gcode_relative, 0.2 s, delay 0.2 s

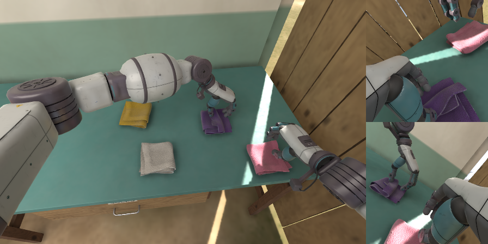R 479 -360 908, 40 0 -92, 92 0 40, 33, tips 21 31 153, 30 85 154, 6 85 155. L 690 -220 851, 0 2 -100, 0 100 2, 42, tips 21 -26 153, 30 -90 154, 6 -88 154. Base. Head -6 52. Camera 183 -8 1452, 62 -6 -78, -10 -99 0

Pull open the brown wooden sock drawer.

T2 G91 G1 X0.5 Y-5.9 Z0.9 A0.0 B0.0 C0.0 S50.4
